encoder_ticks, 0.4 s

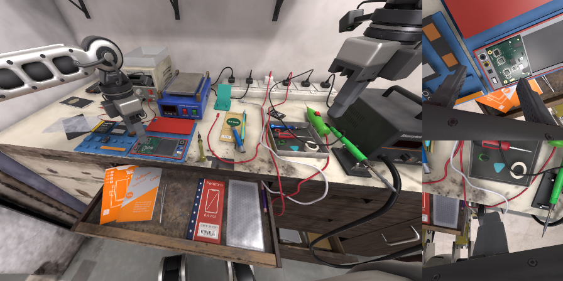R joints 139 70 -110 118 -63 105 39, 330 -300 271, 0 0 -100, 17 -98 0, 0. L joints 97 37 -91 91 -82 96 2, 468 169 142, -8 1 -100, -78 -62 5, 69. Torso joints 226. Base. Head -8 45. Camera 121 -11 430, 70 -10 -71, -14 -99 0
3629,2841,794,3387,1327,3247,2488,0,3146,2471,1008,3080,1120,3136,2071,69,226,0,0,2048,1957,2560

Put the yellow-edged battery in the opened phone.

3626,2843,792,3392,1323,3244,2489,0,3136,2518,1006,2903,1071,3127,1486,69,229,0,0,2048,1957,2560
